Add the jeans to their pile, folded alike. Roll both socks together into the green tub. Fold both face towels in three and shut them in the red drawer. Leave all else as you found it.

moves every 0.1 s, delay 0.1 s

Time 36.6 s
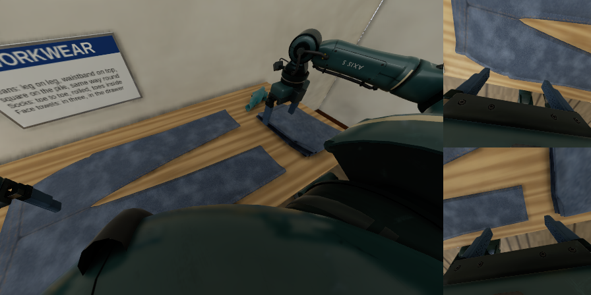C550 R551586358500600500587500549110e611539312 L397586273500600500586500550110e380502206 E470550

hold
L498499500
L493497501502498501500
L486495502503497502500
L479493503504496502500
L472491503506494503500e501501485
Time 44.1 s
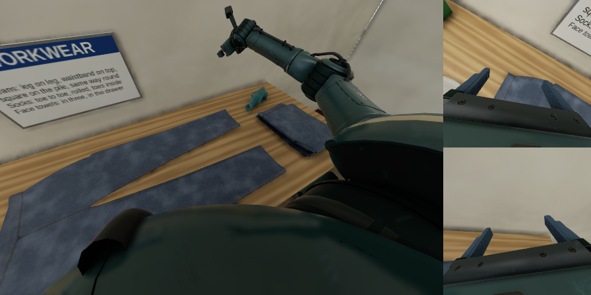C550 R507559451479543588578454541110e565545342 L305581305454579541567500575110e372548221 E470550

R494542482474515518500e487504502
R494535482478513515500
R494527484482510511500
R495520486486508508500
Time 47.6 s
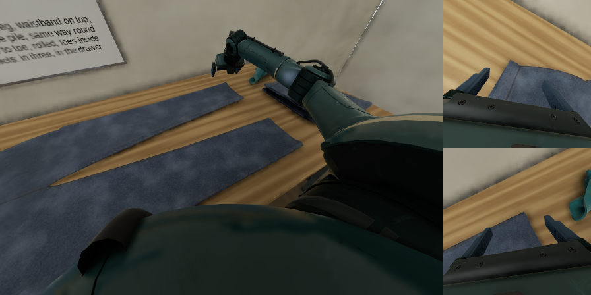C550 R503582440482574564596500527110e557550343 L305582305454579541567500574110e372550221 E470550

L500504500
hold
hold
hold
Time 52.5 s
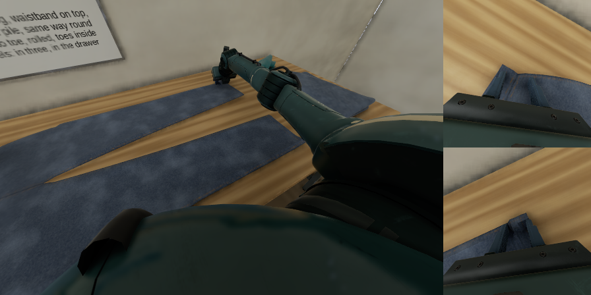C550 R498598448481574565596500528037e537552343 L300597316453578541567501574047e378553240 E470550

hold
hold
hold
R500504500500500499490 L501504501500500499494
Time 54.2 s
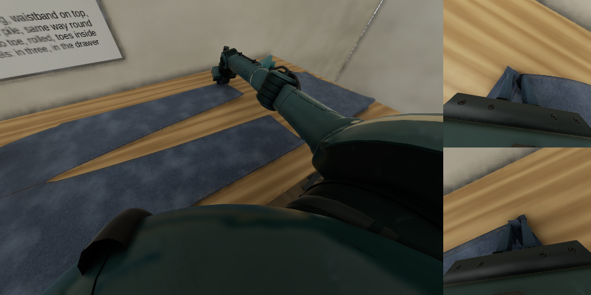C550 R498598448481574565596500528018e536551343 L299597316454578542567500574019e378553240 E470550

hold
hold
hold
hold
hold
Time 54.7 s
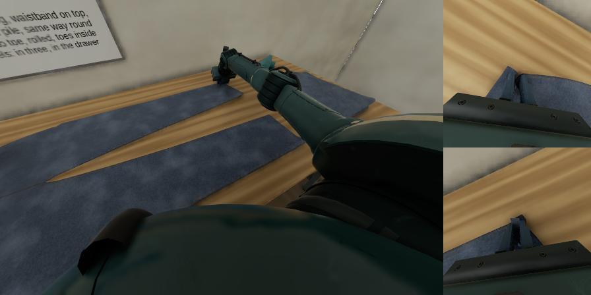C550 R497598448481574565596500529012e537552343 L300597316454578542567500574013e378553240 E470550

R500501501500500500500 L500501501500500500500
hold
hold
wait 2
R503493496500501499494 L501495496499500500494
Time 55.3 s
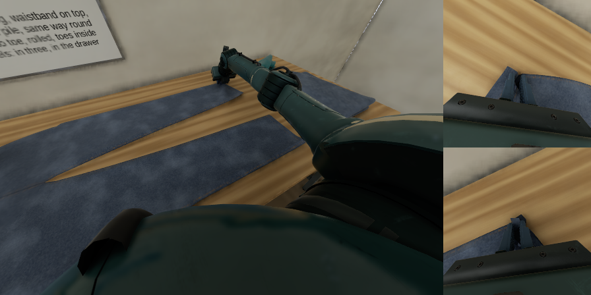C550 R497597448480574565596500529012e537552343 L300597316454578542567500574012e378553240 E470550

R506485492499501499494 L503488492499500500494
R509480490499501500494 L504484490500499500495
R510479490 L503484489500499500500
R510480491500501499500 L502484488
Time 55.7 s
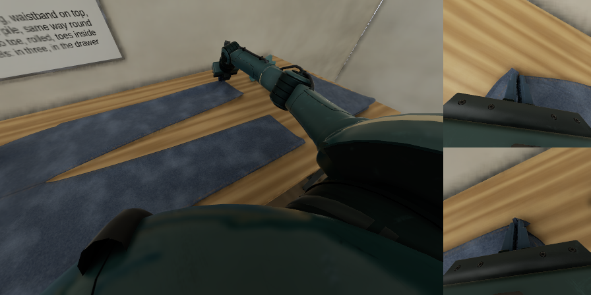C550 R499591444481574564596501528004e546552343 L302592314454578542567500574005e376552235 E470550

R510482491 L501485489499499500500
R508487495 L500490492499499500490
R505495499 L499496495
R503499501500501499490
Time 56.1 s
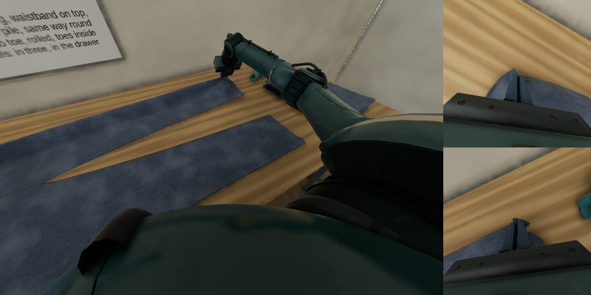C550 R501585441481575564596500528004e554550343 L303587311455579542567499574004e374551229 E470550

hold
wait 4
R503499501 L497498496
R505493495 L500494494
R507485489 L503489491
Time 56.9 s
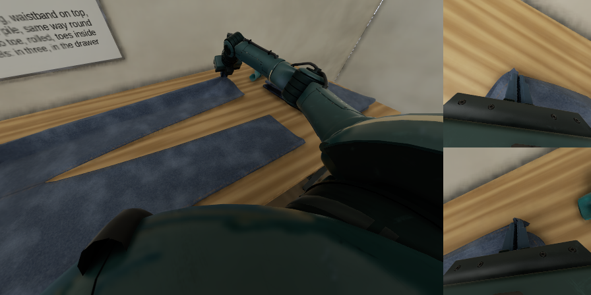C550 R501585440482575564596500528004e554550343 L303587311455579542567499574004e374551229 E470550

R509481486 L505487489
R508481486 L505486489
R507482485 L505487490
R507482485 L506486490
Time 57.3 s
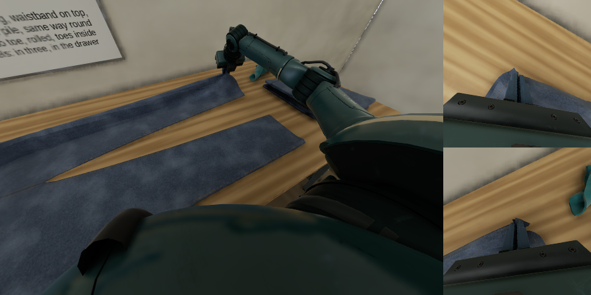C550 R504578435482575564596500528004e561549343 L306582308455579541567500574004e373550224 E470550

R506481485 L506486490
R506480485e515492497 L506486491
R506480485e514492497 L506486491
R507481484e514491497 L507486490
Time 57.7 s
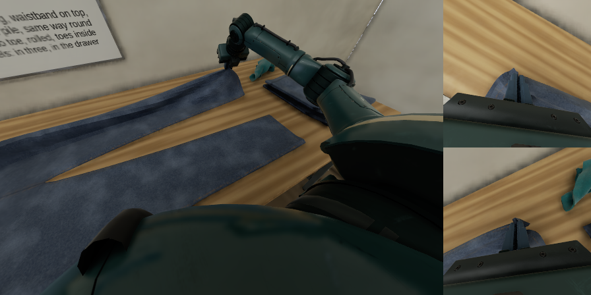C550 R506569428482575564596499527004e569546341 L309576304455579541567500574004e372548218 E470550

R508483482e518494494 L507486488
R511484481501501500500 L507487486501500501500
R512485480 L507487485502500502500
R512485480501501501500 L507488484
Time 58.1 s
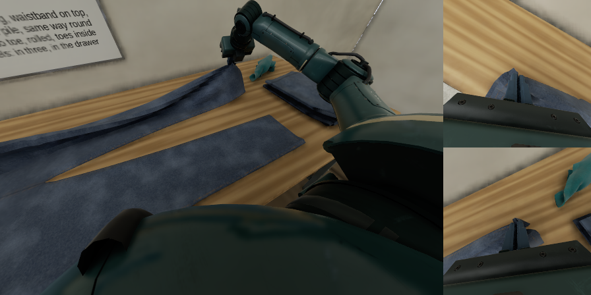C550 R509563421482574565596499527004e575545339 L312572300454579541567500574004e371547213 E470550

R512485480501501501500 L507488484501500502500
R512485480501501500500 L508488485
R512485480501501500500 L508488484501499501500
R513485480501502500500 L507488484502499501500
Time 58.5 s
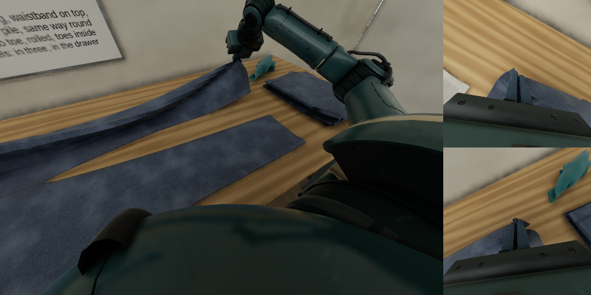C550 R515557412483573566597499526004e584543335 L316566293452577543567500574004e371545203 E470550

R513485479 L507488484502500502500
R512486481501501500500 L507488486501500502500
R508491488 L504492491
R503496496 L501497496
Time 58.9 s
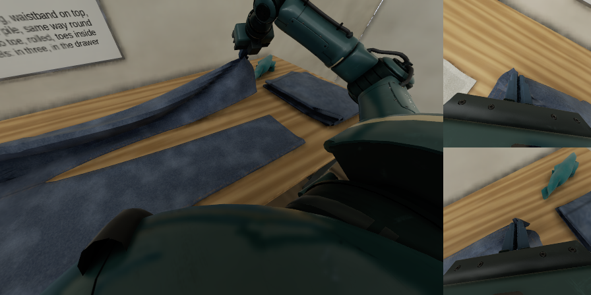C550 R519552404484572567597499525004e589542333 L319562288451575545567500574004e372544197 E470550

hold
L499499499
R501499500
hold
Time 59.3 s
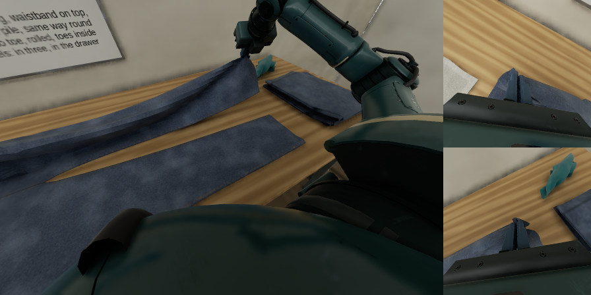C550 R520551403484572567597499524004e589541332 L320562287451575545567500574004e372544196 E470550

B499500500
B491500500
B476500500
B460500500
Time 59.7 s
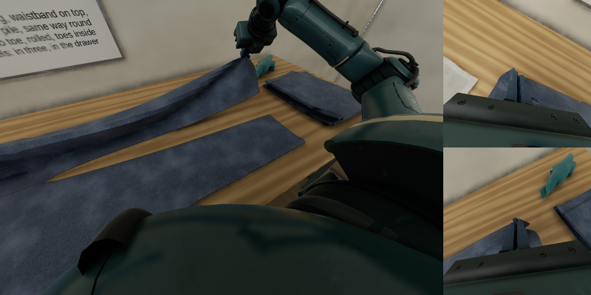C550 R520551403484572567597499524004e591541330 L320562287451575544567500574004e373544194 E470550

B451499500
B449499500
B457500500
B470500500
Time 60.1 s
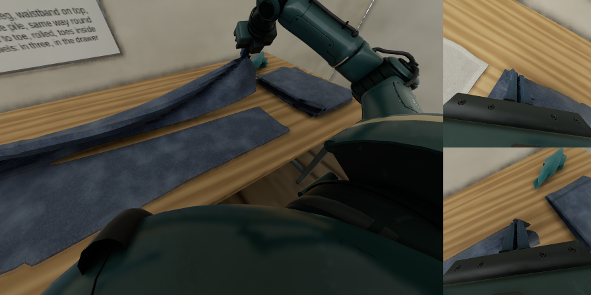C550 R520550403484572567597499524004e589541333 L320561287451575545567500574004e372544196 E470550

hold
hold
hold
hold
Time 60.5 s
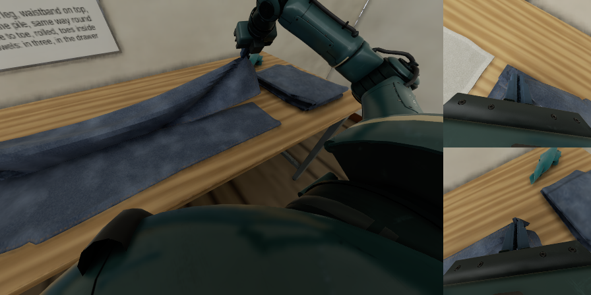C550 R520551403483572567597499524004e589541332 L320562287451575545567500574004e372544196 E470550

hold
hold
hold
R500500500
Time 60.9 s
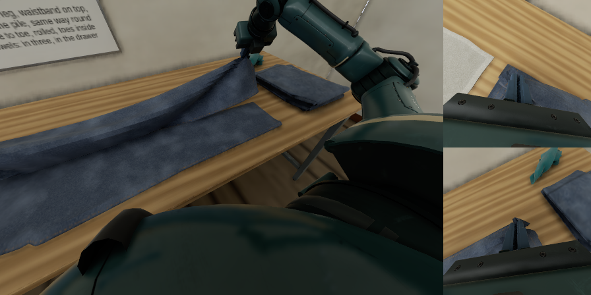C550 R520551403484572567597499524004e589541332 L320562287451575545567500574004e372544196 E470550

hold
L500500500
E504500
E524499
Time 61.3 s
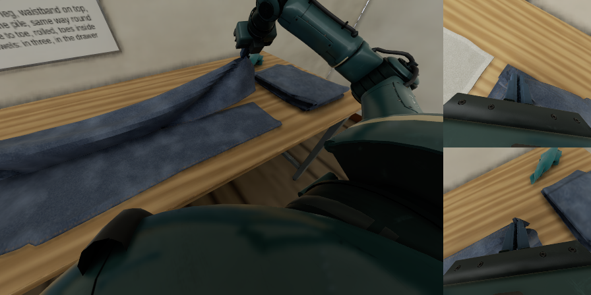C550 R520551403484572567597499524004e589542332 L320562287451575545567500574004e372544196 E470550

E554497
E584495
E599493
E593494
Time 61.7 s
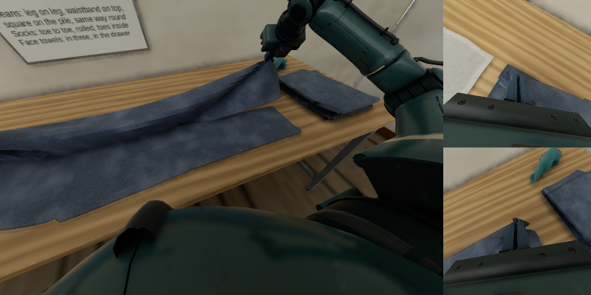C549 R558551394500572569600499501004e610542309 L337562328462575555582500557004e367544227 E483549

E566495
hold
hold
hold
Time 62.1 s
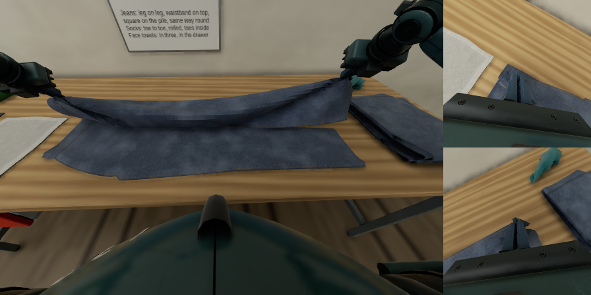C548 R600551372519572567596499474004e626542276 L369562369479575563595500532004e370544264 E499548

hold
hold
hold
hold
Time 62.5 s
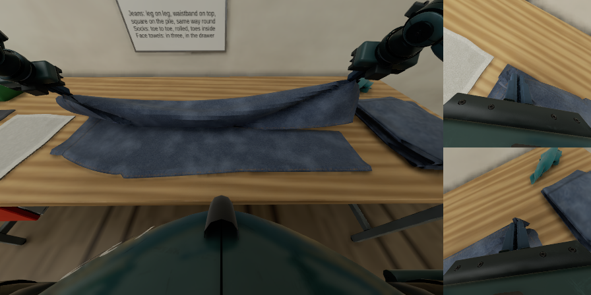C548 R601551371519572566596499473004e626542275 L370562370479575563595500531004e370544265 E500548

hold
hold
hold
hold
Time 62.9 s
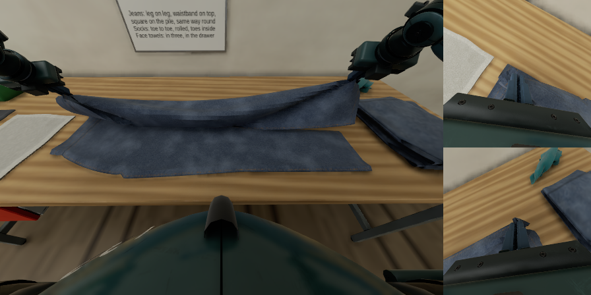C548 R601551371519572566596499473004e626542275 L370562370479575563595500531004e370544265 E500548

hold
hold
hold
hold
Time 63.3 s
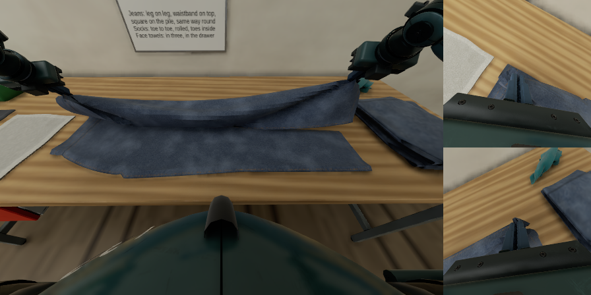C548 R601551371519572566596499473004e626542275 L370562370479575563595500531004e370544265 E500548

hold
hold
hold
hold
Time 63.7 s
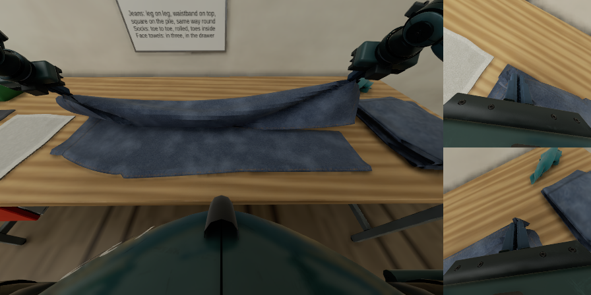C548 R601551371519572566596499473004e626542275 L370562370479575563595500531004e370544265 E500548

hold
hold
R501500498501500500500 L499499499501500500500
R503504492504500499500 L496499495505501501500
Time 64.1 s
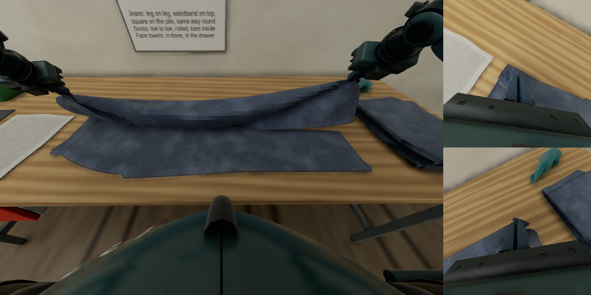C548 R601551371519572566596499473004e626542275 L370562370479575563595500531004e370544265 E500548

R505508485507499498500 L494499489509502503500
R506510481509499498500 L493499486511502504500
R507511479509499498500 L493500486511502504500
R504515477508499498500 L495505486510502503500
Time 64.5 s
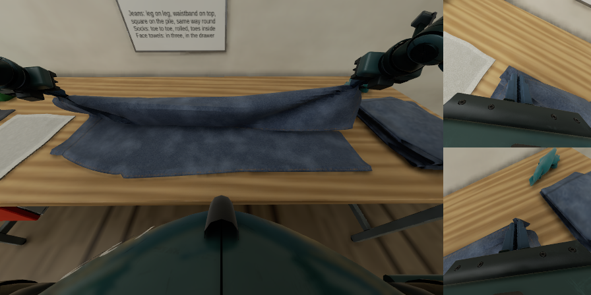C548 R603554366520566573597500474004e631543266 L368562366479567571596500529004e368543255 E500548

R502519475507500498500 L496510484508501502500
R501520473506500498500 L497513483506500502500
R502520473505500498500 L498514483505500502500
R502521473505501498500 L498514483505500502500
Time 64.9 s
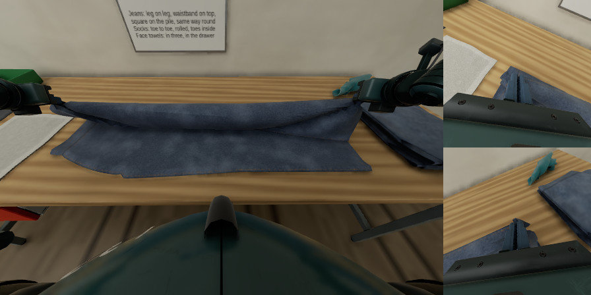C548 R603563354520556580597501475004e635540246 L368566359478556580596499526004e366537241 E500548

R502521473506501498500 L497514483506500502500
R502521473506501498500 L497513483506500502500
R502519475505501498500 L498513484505500502500
R502512484 L498508489503499502500
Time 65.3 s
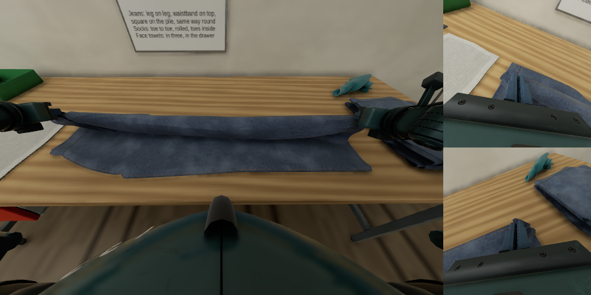C548 R603570344521550584597501475004e635536237 L367571353478550584597499525004e366534234 E500548

R502505494501500499500
hold
hold
R502500499
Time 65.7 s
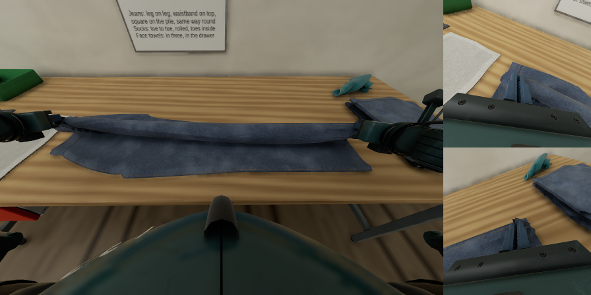C548 R603573340521547586597500476004e635534233 L368574351478547585597500525004e366532232 E500548

hold
hold
hold
hold
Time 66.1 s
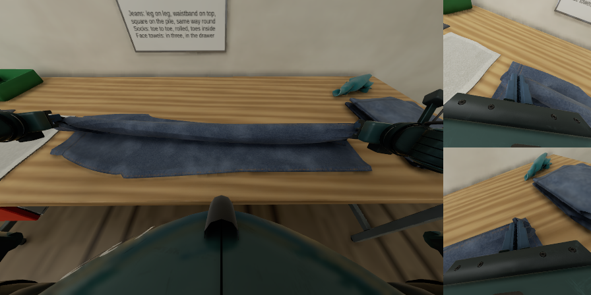C548 R603573340521547586597500476004e635534233 L368573351478547585597500525004e366532232 E500548

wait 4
R503507491498498500500 L497507492499501500500
R503515481497496500500 L497514485497503500500
R503518476496494500500 L497518481496503500500
R503519476495494500500 L497518481496503499500
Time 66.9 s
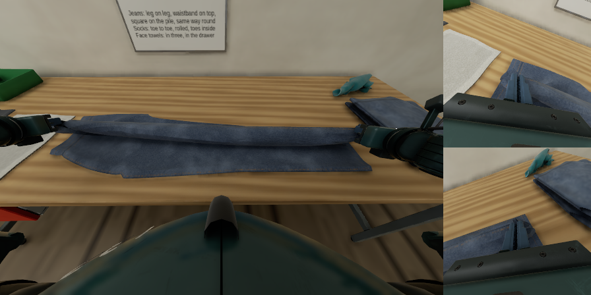C548 R603576336518549585598500479004e634531229 L368576348480549585597500523004e367531229 E500548

R504520477495493500500 L497518481496503499500
R504519476496493500500 L497518481495504500500
R504519476496494500500 L497518481495504500500
R504518477496495500500 L497516482496503500500
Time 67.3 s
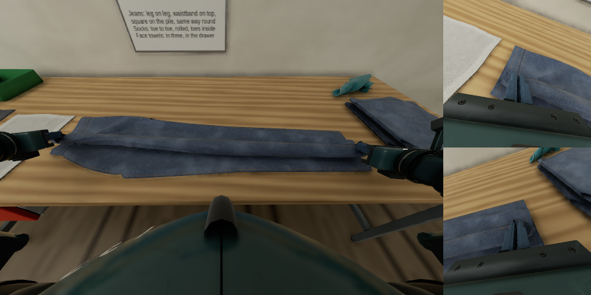C548 R604585325507555583600500491004e631524217 L368585339487555583599499516004e368526224 E500548

R504512485497497500500 L497510488
hold
R503501499499500499500 L496501499
L497501499499499501500
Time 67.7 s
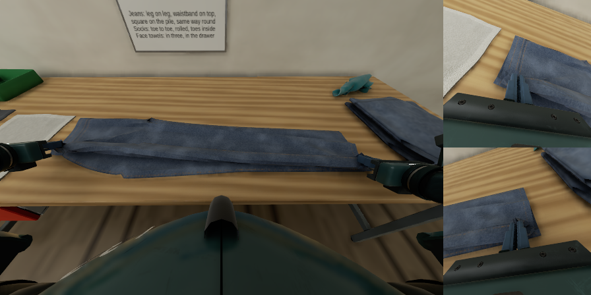C548 R604589321503557582600501495004e630522215 L368588335489557582599499513004e369525223 E500548

hold
hold
hold
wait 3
R503490509500502499500e502501504
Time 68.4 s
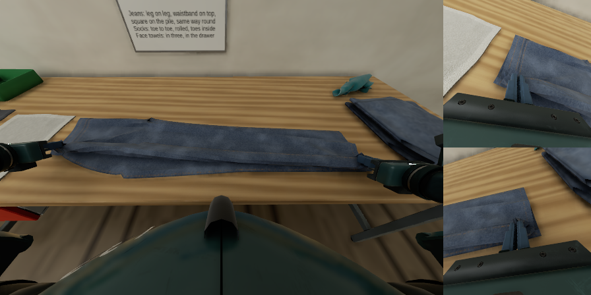C548 R604589321503557582600501496004e630522215 L368588335489557581599499513004e369524223 E500548

R502479518500503499500
R501474523499504499500
R501474523500504499500
R501474523500504499500
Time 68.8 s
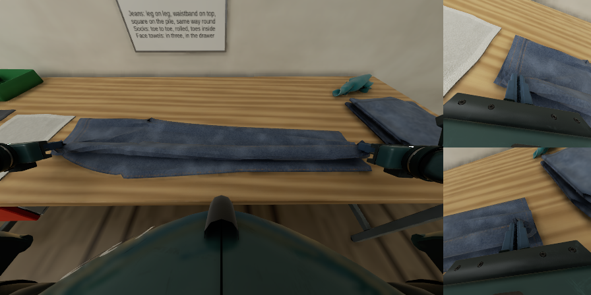C548 R603581328506558581600500492004e631522219 L368589335489557581599499514004e369525223 E500548

R500474523500504500500
R500473523500504500500
R500474523
R499477526500502499500
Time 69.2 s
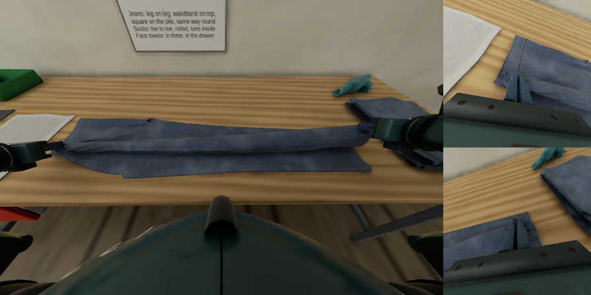C548 R603570338509558581599501488004e633525227 L367589335489557581599500514004e369525223 E500548

R498480529
R498481530
R498481530
R498481530
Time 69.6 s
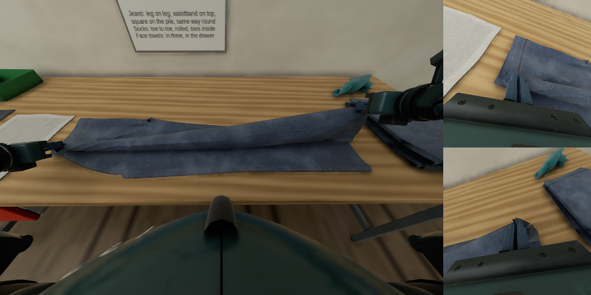C548 R601562349510558581599500487004e635535239 L367589335489557581599500514004e369525223 E500548

R497481530
R497481530
R498482529
R498491528e490511531
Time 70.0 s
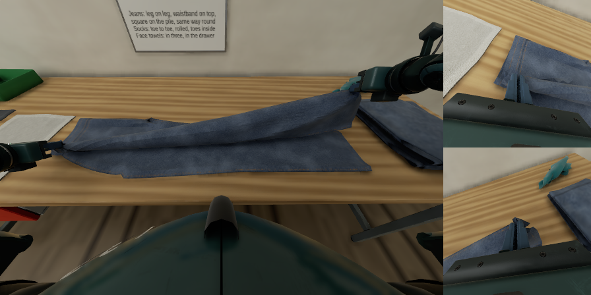C548 R599554362510558581599500488004e633547256 L367588335489557581599500514004e369525223 E500548

R498500528
R499504528
R500505525
R501510515
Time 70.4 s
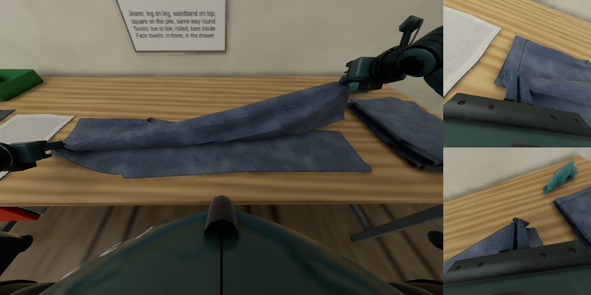C548 R598554373510558581599500488004e629551268 L367588335489557581599500514004e369525223 E500548

R503514506
R504516501 L497500499
R505517500
R505517500
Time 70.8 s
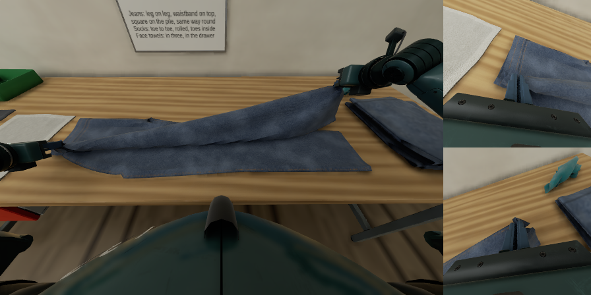C548 R598561376510558581599500488004e627554270 L367588335489557581599499514004e369525223 E500548

R504516500
R503510500
hold
R502500500
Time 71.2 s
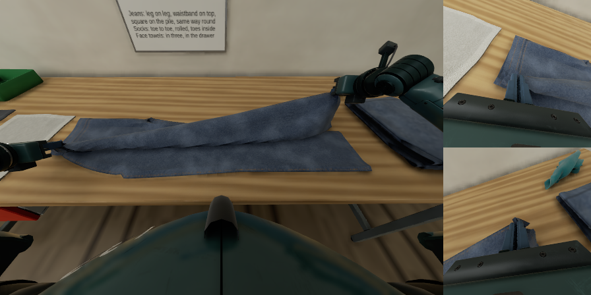C548 R599566376510558581599500488004e628555268 L367588335489557581599499514004e369525223 E500548

hold
hold
hold
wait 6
R504504491
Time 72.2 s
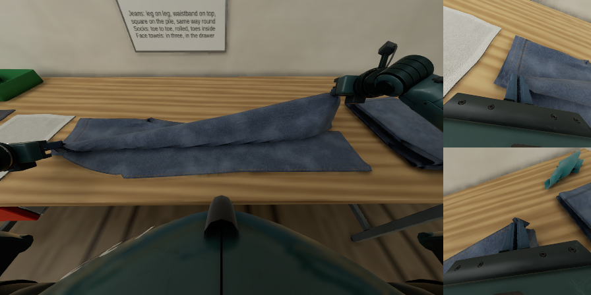C548 R599566376510558581599500488004e628555268 L367588335489557581599499514004e369525223 E500548

R506509481
R507511476
R506511476
R505512476
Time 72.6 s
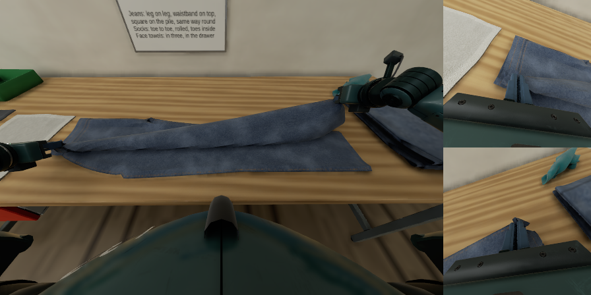C548 R600570368510558581599500487004e631553261 L367588335489557581599499514004e369525223 E500548

R505512475
R505512475
R504511475
R504511475
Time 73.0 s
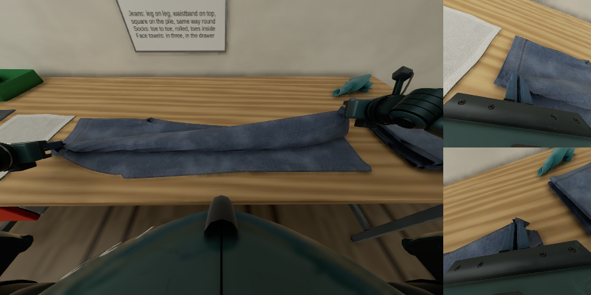C548 R602575358510558581599500487003e634546250 L367588335489557581599499514004e369524223 E500548

R504512475
R504512475
R504512474
R503512472500499500500
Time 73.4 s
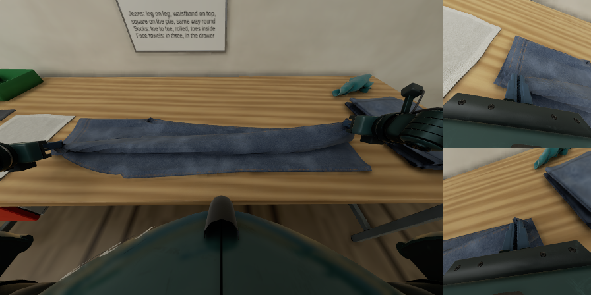C548 R603580348511558581599500487003e635536240 L367588335489557581599500514004e369524223 E500548

R502513471500497500500
R502513470500497500500
R502513470500497500500
R501513470500496500500
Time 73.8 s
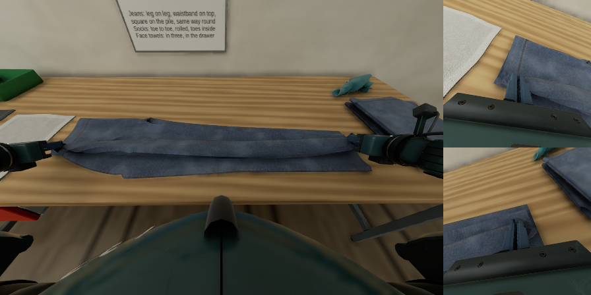C548 R603585335507557582600500491003e634525231 L367588335489557581599500514004e369524223 E500548

R501512472499496500500
R502508481
hold
hold
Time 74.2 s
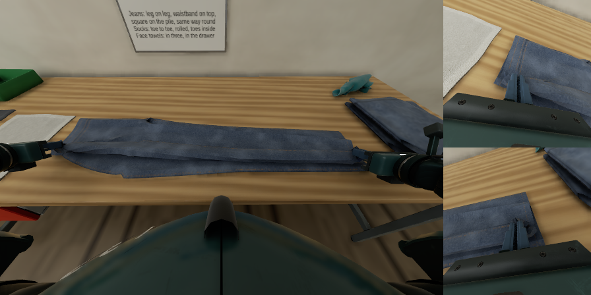C548 R603589326503558582600501496003e631519223 L367588335489557581599500514004e369524223 E500548

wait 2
L500502500
L503503500500499501513
L502502499
L501501498500500500524
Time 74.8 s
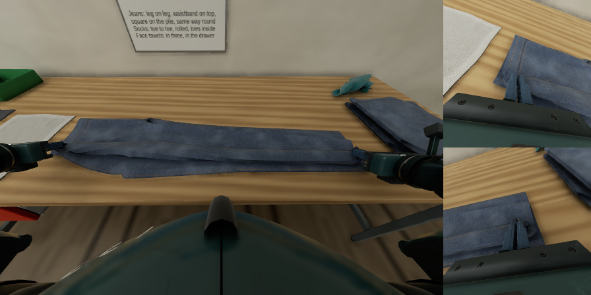C548 R604589326503558582600501495003e631519223 L368589335488557581599500514009e369525223 E500548

hold
L501501499
Le500505498
Le499511495
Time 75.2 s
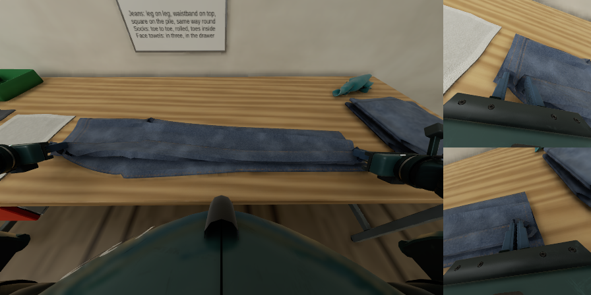C548 R604589326504558582600501495003e631519223 L368589335488557581599500514033e369526222 E500548

Le499512495
R500500500 Le499510495
Le500511497
Le500511496
